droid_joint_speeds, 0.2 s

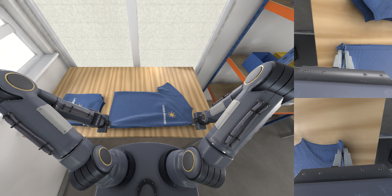R joints 15 34 -23 130 -35 -4 -89, 335 -347 22, 21 -1 -98, -98 0 -21, 5. L joints 29 34 5 139 -130 20 11, 316 282 24, 21 0 -98, 98 0 21, 7. Torso joints 550. Base. Head 0 54. Camera 45 0 754, 58 0 -81, 0 -100 0

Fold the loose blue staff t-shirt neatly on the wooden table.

[0.08, -0.02, 0.08, -0.02, -0.02, 0.06, 0.00, 1.00, -0.03, 0.01, -0.03, -0.01, 0.04, -0.02, -0.03, 0.96, 0.000, 0.000, 0.000, 0.00, 0.00, 0.00]
